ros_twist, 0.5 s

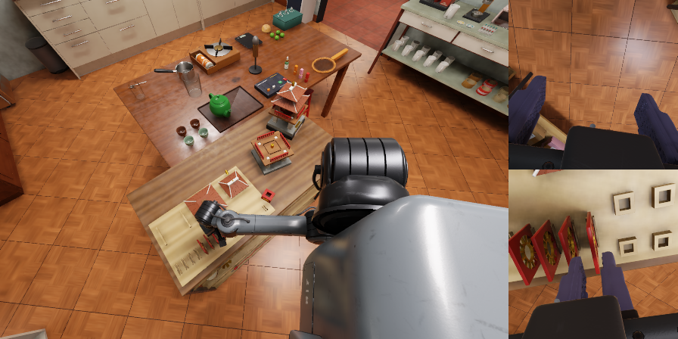R 356 -240 921, 0 0 -100, -65 -76 0, 20. L 321 480 1028, 0 0 -100, 0 -100 0, 94. Base. Head -80 60. Camera 172 -65 1772, 9 -49 -87, -98 -18 0

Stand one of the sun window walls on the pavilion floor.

right_twist: {linear: {x: 0.000, y: 0.001, z: -0.089}, angular: {x: 0.00, y: 0.00, z: 0.00}}
right_gripper: {position: 0.020}
left_twist: {linear: {x: 0.000, y: 0.000, z: 0.000}, angular: {x: 0.00, y: 0.00, z: 0.00}}
left_gripper: {position: 0.094}
cmd_vel: {linear: {x: 0.000, y: 0.000}, angular: {z: 0.000}}
head: {pan: 0.00, tilt: 0.00}
